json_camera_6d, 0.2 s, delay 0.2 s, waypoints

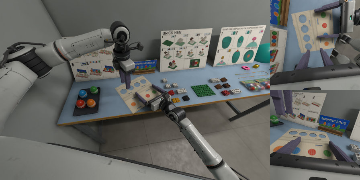R 71 1 621, -50 -46 73, 85 -40 33, 128. L -54 -36 517, 0 64 77, 55 64 -53, 46. Base. Head 10 50. Camera 493, 0 -64 -77
{"right": {"position": [0.071, 0.001, 0.621], "rotation": [-0.143, -0.794, -0.591, 0.853, -0.401, 0.333], "gripper": 0.128}, "left": {"position": [-0.054, -0.036, 0.517], "rotation": [0.836, -0.422, 0.351, 0.549, 0.644, -0.533], "gripper": 0.046}, "base": [0.000, 0.000, 0.000], "head": [0.180, 0.875]}

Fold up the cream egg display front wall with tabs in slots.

{"right": {"position": [0.073, 0.012, 0.631], "rotation": [-0.167, -0.817, -0.552, 0.851, -0.402, 0.338], "gripper": 0.128}, "left": {"position": [-0.054, -0.035, 0.519], "rotation": [0.837, -0.420, 0.351, 0.547, 0.639, -0.541], "gripper": 0.036}, "base": [0.000, 0.000, 0.000], "head": [0.180, 0.873]}
